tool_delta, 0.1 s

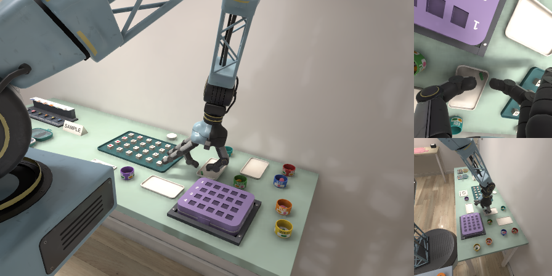R 15 521 827, -13 99 2, -98 -13 14, 24, tips 0 -25 158, 30 123 158, 0 22 160, -30 121 160. Camera 552, 3 44 90, 100 -6 0

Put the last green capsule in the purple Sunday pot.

R499499516500500500492t500504500i500502499m500495500r500504496
